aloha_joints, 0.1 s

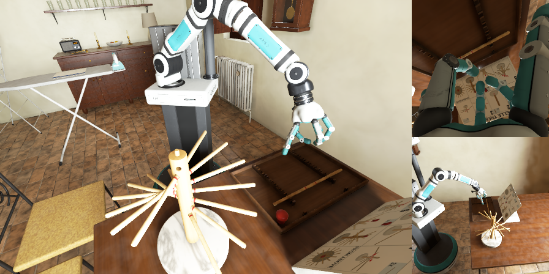R joints -67 43 85 -17 28 30, 370 654 163, 29 34 -89, 57 69 45, 20, tips 0 -18 132, 111 -35 131, 11 15 132, -11 15 133, -112 -36 129. Torso joints 653. Base. Camera 1008 452 589, -80 -24 -55, -24 97 -7
[-1.175, 0.743, 1.480, -0.293, 0.489, 0.527, 0.13, 0.000, -0.018, 0.132, 0.111, -0.035, 0.131, 0.011, 0.015, 0.132, -0.011, 0.015, 0.133, -0.112, -0.036, 0.129, 0.653, 0.000, 0.000, 0.000]

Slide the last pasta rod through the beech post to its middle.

[-1.236, 0.897, 1.311, -0.390, 0.533, 0.735, 0.13, 0.000, -0.018, 0.133, 0.114, -0.036, 0.128, 0.011, 0.015, 0.133, -0.011, 0.015, 0.133, -0.112, -0.036, 0.129, 0.653, 0.000, 0.000, 0.000]
